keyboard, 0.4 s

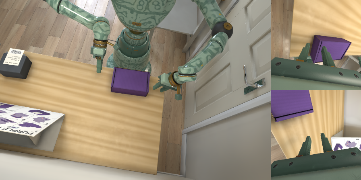R -86 810 444, -4 78 -63, -8 -63 -77, 30. L 225 817 351, -36 93 3, -93 -36 10, 36. Base. Camera 948, 12 92 38, 99 -13 0

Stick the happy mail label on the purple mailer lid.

R> a106 f3 w12 k20 j2 L> a5 r8 w23 k2 l18
